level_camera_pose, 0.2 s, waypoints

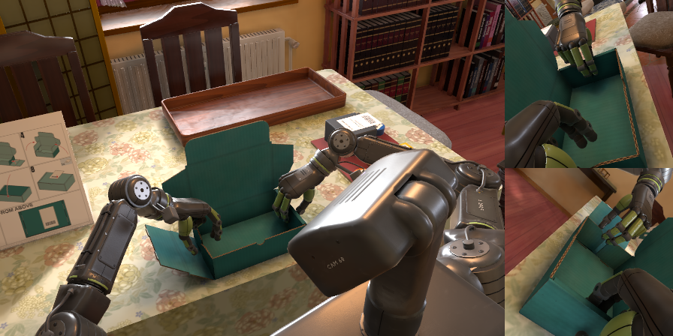R 61 752 836, -21 98 -4, -90 -21 -39, 9, tips 16 36 121, 23 59 123, 6 60 123, -11 44 56, -22 42 51. L -140 719 724, 18 98 -9, -72 7 -69, 45, tips 14 -17 125, 24 -77 126, 6 -77 126, -10 -40 70, -21 -39 64. Base. Camera 1544, -3 58 81, 100 5 0
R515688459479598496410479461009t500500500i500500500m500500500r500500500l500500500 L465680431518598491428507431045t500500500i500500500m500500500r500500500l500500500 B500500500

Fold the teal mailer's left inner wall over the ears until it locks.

R515692458482598493410481461000t501504499r501500502l501500500 L460669430521598497428513432049t500503500i500498500m500498500r500500498l500500495
